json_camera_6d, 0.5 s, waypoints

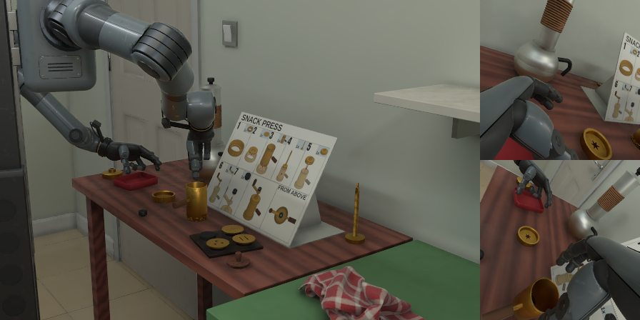R -120 26 1705, 0 96 27, -7 -26 96, 75, tips 17 1 124, 28 93 125, 6 93 125, -13 40 67. L -304 23 1967, 54 64 -55, -79 17 -59, 90, tips 17 7 124, 28 -99 125, 6 -100 125, -13 -40 66. Base. Camera 616, 0 -96 -27
{"right": {"position": [-0.120, 0.026, 1.705], "rotation": [-0.997, 0.022, -0.069, -0.073, -0.264, 0.962], "gripper": 0.075, "thumb": [0.017, 0.001, 0.124], "index": [0.028, 0.093, 0.125], "middle": [0.006, 0.093, 0.125], "ring": [-0.013, 0.040, 0.067]}, "left": {"position": [-0.304, 0.023, 1.967], "rotation": [0.284, -0.753, -0.594, -0.792, 0.165, -0.588], "gripper": 0.090, "thumb": [0.017, 0.007, 0.124], "index": [0.028, -0.099, 0.125], "middle": [0.006, -0.100, 0.125], "ring": [-0.013, -0.040, 0.066]}, "base": [0.000, 0.000, 0.000]}

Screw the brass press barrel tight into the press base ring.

{"right": {"position": [-0.120, 0.057, 1.713], "rotation": [-0.997, 0.022, -0.069, -0.073, -0.264, 0.962], "gripper": 0.071, "thumb": [0.017, 0.004, 0.124], "index": [0.028, 0.092, 0.125], "middle": [0.006, 0.090, 0.125], "ring": [-0.013, 0.040, 0.066]}, "left": {"position": [-0.305, 0.023, 1.967], "rotation": [0.284, -0.752, -0.594, -0.792, 0.165, -0.588], "gripper": 0.090, "thumb": [0.017, 0.007, 0.124], "index": [0.028, -0.099, 0.125], "middle": [0.006, -0.100, 0.124], "ring": [-0.013, -0.040, 0.066]}, "base": [0.000, 0.000, 0.000]}
